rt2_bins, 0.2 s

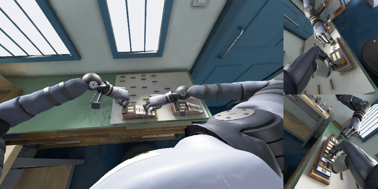R 336 -172 62, 12 32 -94, 31 89 34, 15, tips 15 32 124, 24 62 125, 7 62 125, -10 40 66, -21 39 59. L 406 -40 110, 1 0 -100, 26 97 0, 0, tips 18 -39 123, 17 -53 124, 6 -45 63, -11 -42 56, -22 -42 51. Base. Head -23 55. Camera 116 -29 598, 53 -22 -82, -39 -92 0

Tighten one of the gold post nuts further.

0 128 128 128 128 128 128 211 128 128 128 128 128 128 128 128 128 128 128 128 128 128 128 128 128 128 127 128 126 255 128 128 128 128 128 128 128 128 128 128 128 128 128 128 128 128 128 128 128 128
